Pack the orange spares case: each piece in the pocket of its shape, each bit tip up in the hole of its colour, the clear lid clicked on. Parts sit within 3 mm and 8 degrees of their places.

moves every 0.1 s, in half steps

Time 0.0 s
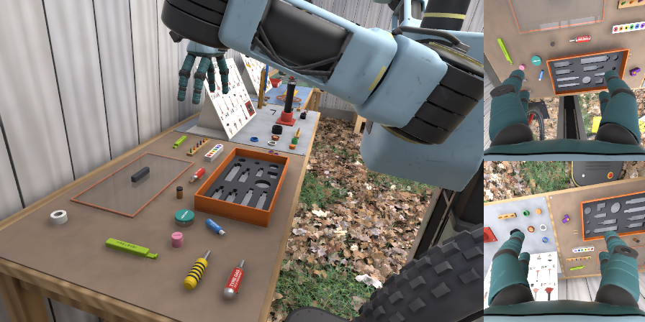C525 R543528489500600500459500409111t519434631i519566631m481566631r481434631e619469495 L482537421500600500541500591111t519566631i519434631m481434631r481566631e492494346

R500498497 L500500497
R502498499
R505498506497498502500
R510496520495492506500e518514507
R515496536491486512500e532526513 L503498498
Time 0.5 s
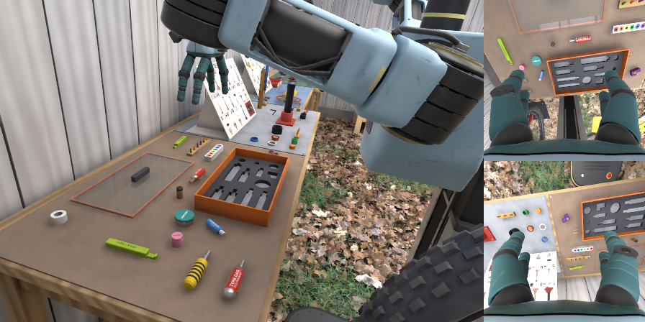C525 R543528491499600498461498408111t519434631i519566631m481566631r481434631e620470496 L482537421500600500541500591111t519566631i519434631m481434631r481566631e492494346

R523500553488478517500e545540516
R528506564483470521500e555558523
R530518570478458527500e559578528
R529532568477446533500e555596533
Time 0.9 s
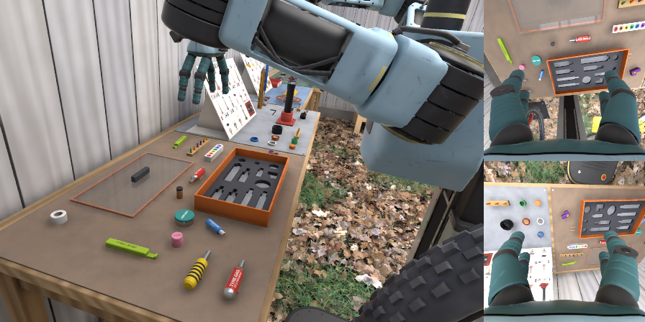C525 R547529501488598487477484404111t519434631i519566631m481566631r481434631e628478499 L482537421500600500541500591111t519566631i519434631m481434631r481566631e492494346

R519552558475432539500
R506570541477418545500e529630541
R482586516479404551500e501640544
R458598487484388558500e471642547
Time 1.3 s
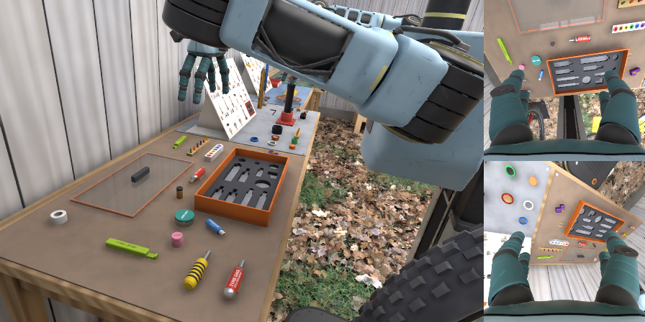C525 R547539507475590465524471407111t519434631i519566631m481566631r481434631e635497505 L483537421500600500541500591111t519566631i519434631m481434631r481566631e492494346

R429602456489374561500e435640547
R406596426497362565500e401624542 Le501500504
R392586401505352566500e372598537
R387572385515344566500e352564527
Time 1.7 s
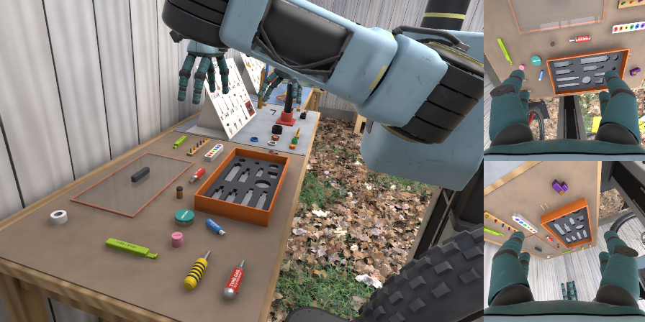C525 R534554497479580444586488450111t519434631i519566631m481566631r481434631e623517511 L482537421500600500541500591111t519566631i519434631m481434631r481566631e492494346

R389556381526340563500e339524517
R400542388533342560500e335490505
R415530404540346553500e344462493
R430522428543354543500e355438482 Le500502503
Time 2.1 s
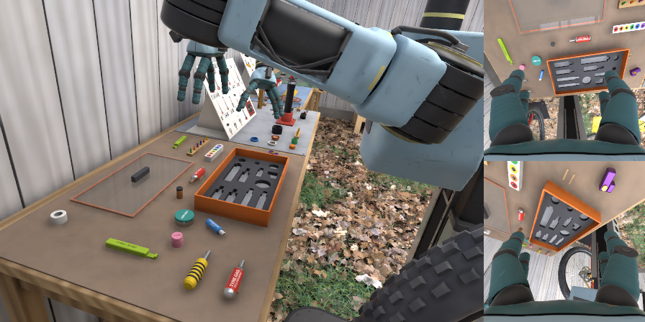C525 R519562480500586448593519531111t519434631i519566631m481566631r481434631e598519513 L482537421500600500541500591111t519566631i519434631m481434631r481566631e492494346

R445512454547364532500e373422471
R454502479548378524500e389414463
R463494501546394518500e413412461
R471486515543410510500e433418461
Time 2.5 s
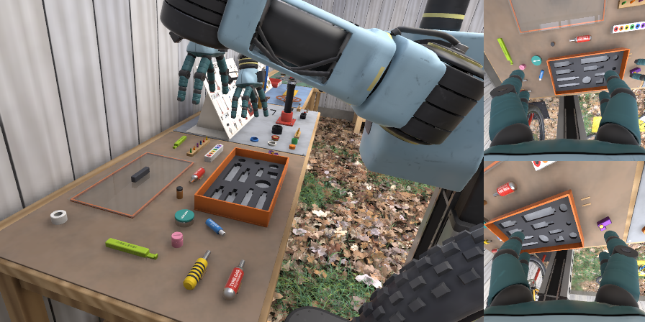C525 R512563477514596475551515585111t519434631i519566631m481566631r481434631e580507509 L482537421500600500541500591111t519566631i519434631m481434631r481566631e492494346

R480482523536428505500e451430465
R487482522530448503500e465446471
R492486519520466500500e476464478
hold
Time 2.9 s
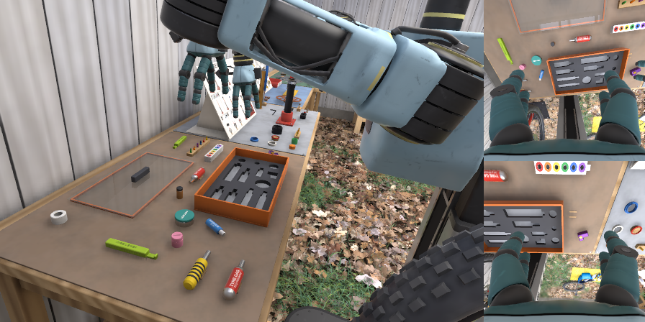C525 R509561481517598494525502597111t519434631i519566631m481566631r481434631e574498504 L482537421500600500541500591111t519566631i519434631m481434631r481566631e492494346

hold
R500498500503498500500
hold
hold
hold
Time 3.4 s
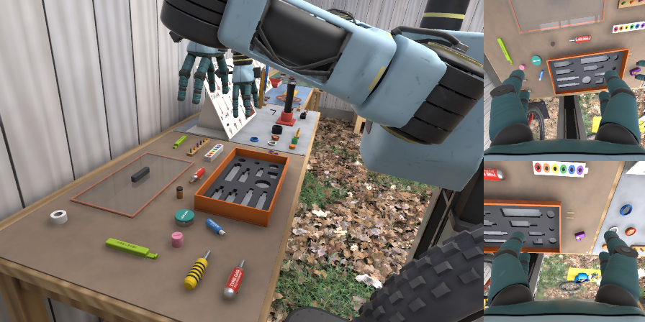C525 R509561482517598496523500597111t519434631i519566631m481566631r481434631e573497503 L482537421500600500541500591111t519566631i519434631m481434631r481566631e492494346

hold
hold
R504498495
hold
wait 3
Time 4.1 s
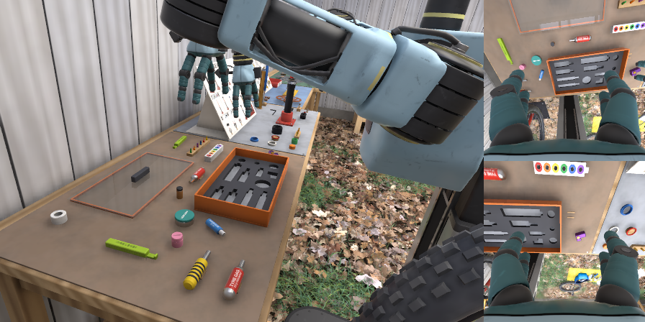C525 R509560481517598496524500597111t519434631i519566631m481566631r481434631e574497503 L482537421500600500541500591111t519566631i519434631m481434631r481566631e492494346

B503499501
R502498499 B511495503
B522489507
B534484511
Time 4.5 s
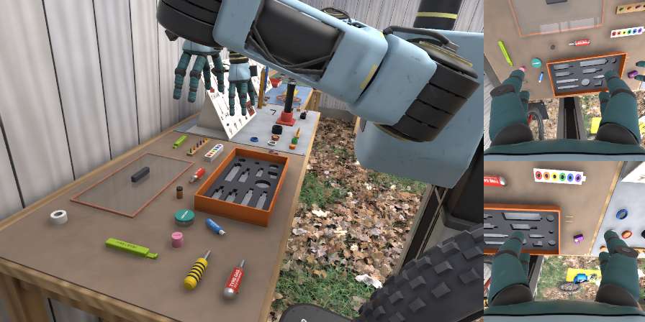C525 R504560484517599497522500598111t519434631i519566631m481566631r481434631e569497507 L478537424500600500540500592111t519566631i519434631m481434631r481566631e489494349

B542480514
B548478515
B549477515
B547478515
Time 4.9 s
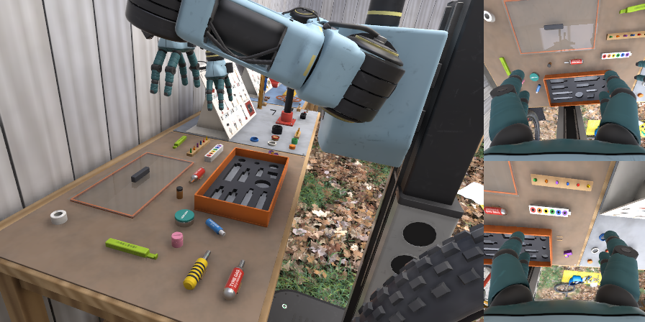C525 R485561498517598497518500598111t519434631i519566631m481566631r481434631e551497521 L462537436500600500536500593111t519566631i519434631m481434631r481566631e477494360

B541481513
B533485510
B522490507
hold
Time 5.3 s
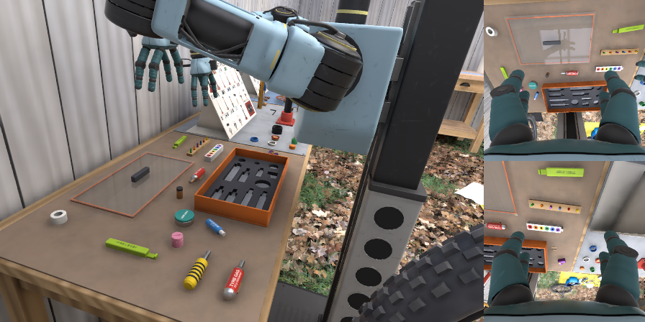C525 R473561505518598497515500599111t519434631i519566631m481566631r481434631e537497531 L451537443500600499534500594111t519566631i519434631m481434631r481566631e468494367

hold
hold
hold
hold
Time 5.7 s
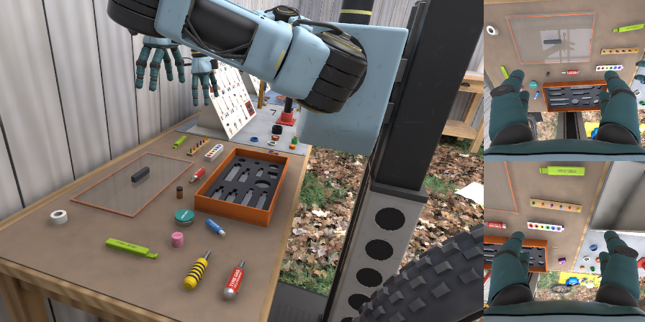C525 R474560504517598497515500599111t519434631i519566631m481566631r481434631e536497531 L453537441500600500534500594111t519566631i519434631m481434631r481566631e468494368

hold
hold
hold
hold
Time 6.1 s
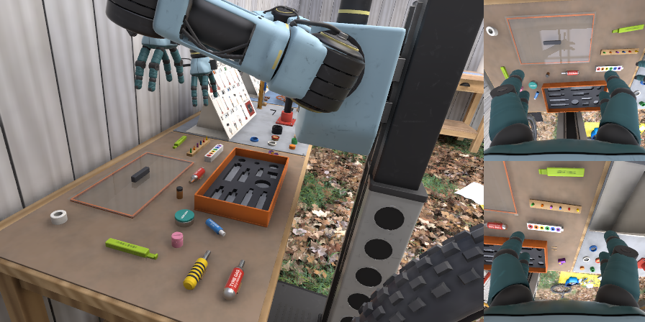C525 R474560504517598497515500599111t519434631i519566631m481566631r481434631e536497531 L452537442500600500534500594111t519566631i519434631m481434631r481566631e468494368

hold
hold
R490516500 L496508491500504500500t500494500i500506500m500506500r500494500
R477538500 L490520480500510500500t500488500i500512500m500512500r500488500
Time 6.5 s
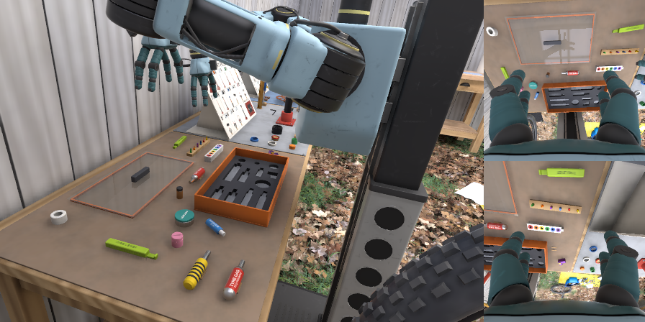C525 R473561504517598497515500599111t519434631i519566631m481566631r481434631e536497531 L452537442500600500534500594109t519563631i519437631m481437631r481563631e468494368

R457580503500502500500 L477540463500520500500t500488500i500512500m500512500r500488500
R438618504 L462558443500530500500t500489500i500511500m500511500r500489500
R424650505 L449578426500540500500t500489500i500511500m500511500r500489500
R421662505501502502500 L437594410500550500500t500489500i500511500m500511500r500489500
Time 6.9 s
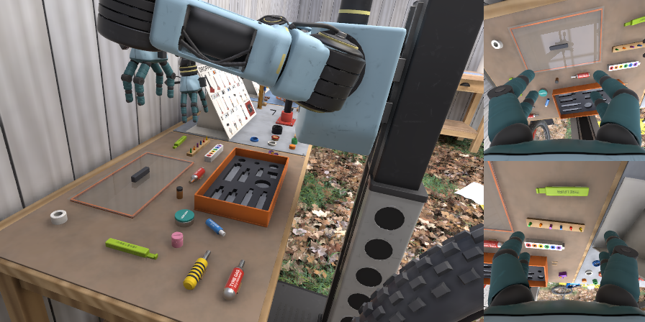C525 R464579505519598496516500599111t519434631i519566631m481566631r481434631e528504527 L446546434500600500549500587080t519548631i519451631m481451631r481549631e466498361

R432640504 L429606396500558500500t500489500i500511500m500511500r500489500
R448604504 L423614385501562502500t500489500i500511500m500511500r500489500
R468562501 L418618379501566502500t500489500i500511500m500511500r500489500
L416622373501568502500t500488500i500511500m500511500r500489500
